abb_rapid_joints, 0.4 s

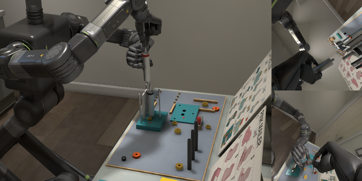R joints 107 25 -67 80 110 -83 -18, 485 -16 358, 0 2 -100, 18 98 2, 0, tips 15 36 124, 17 53 126, 7 44 70, -9 40 61, -20 39 56. L joints 62 44 -58 115 121 -24 -135, 478 -15 269, 74 -67 0, 67 74 -1, 11, tips 15 -29 124, 15 -64 125, 7 -45 62, -10 -43 56, -22 -42 51. Torso joints 250. Base. Camera 895 -1253 821, -31 84 -45, 94 32 -6
T_ROB_R: MoveAbsJ [107.0,24.8,-67.2,80.1,110.2,-82.8,-17.6], vmax, fine, tool0;
T_ROB_R: g_MoveTo 0.0;
T_ROB_R: Set_thumb [15.3,35.9,123.7];
T_ROB_R: Set_index [17.0,53.3,125.6];
T_ROB_R: Set_middle [6.6,44.0,69.6];
T_ROB_R: Set_ring [-9.4,40.0,61.4];
T_ROB_R: Set_little [-20.5,39.5,55.6];
T_ROB_L: MoveAbsJ [62.1,44.3,-57.6,115.0,120.6,-23.8,-135.4], vmax, fine, tool0;
T_ROB_L: g_MoveTo 11.2;
T_ROB_L: Set_thumb [15.2,-28.6,124.4];
T_ROB_L: Set_index [15.2,-64.2,125.5];
T_ROB_L: Set_middle [6.8,-45.3,62.5];
T_ROB_L: Set_ring [-10.1,-43.4,55.6];
T_ROB_L: Set_little [-22.0,-42.2,50.5];
Set_torso [250.4];
Set_base [0.0,0.0,0.0];

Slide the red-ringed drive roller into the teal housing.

T_ROB_R: MoveAbsJ [106.5,25.0,-67.3,80.6,109.9,-82.5,-17.6], vmax, fine, tool0;
T_ROB_R: Set_thumb [16.3,46.9,120.7];
T_ROB_R: Set_index [18.5,43.1,121.9];
T_ROB_R: Set_middle [6.6,44.0,65.3];
T_ROB_R: Set_ring [-9.4,40.0,58.5];
T_ROB_R: Set_little [-20.5,39.8,52.9];
T_ROB_L: MoveAbsJ [63.1,45.3,-58.6,115.9,119.8,-23.2,-133.4], vmax, fine, tool0;
T_ROB_L: g_MoveTo 15.2;
T_ROB_L: Set_thumb [15.4,-25.6,124.5];
T_ROB_L: Set_index [15.2,-67.6,125.7];
T_ROB_L: Set_middle [6.8,-44.5,63.3];
T_ROB_L: Set_ring [-10.2,-43.7,55.4];
T_ROB_L: Set_little [-21.6,-42.2,50.5];
Set_base [0.1,-0.1,0.0];
